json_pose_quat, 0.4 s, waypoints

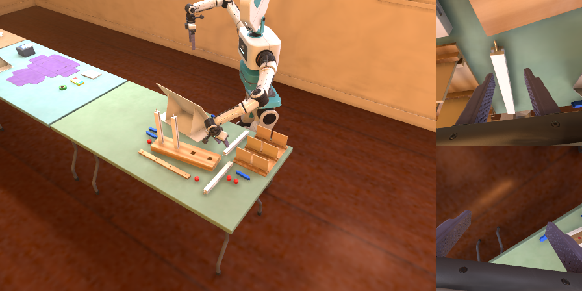R 429 -401 364, 0 0 -100, 0 100 0, 128. L 367 449 80, -36 -32 -88, 68 -73 -2, 50. Base. Camera 694 1839 1334, -15 -73 -66, -98 20 1
{"right": {"position": [0.429, -0.401, 0.364], "rotation": [0.000, 0.000, -1.000, 0.001], "gripper": 0.128}, "left": {"position": [0.367, 0.449, 0.080], "rotation": [0.082, 0.900, 0.357, -0.235], "gripper": 0.050}, "base": [0.000, 0.000, 0.000]}

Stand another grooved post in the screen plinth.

{"left": {"position": [0.346, 0.455, 0.064], "rotation": [0.111, 0.890, 0.342, -0.280]}}
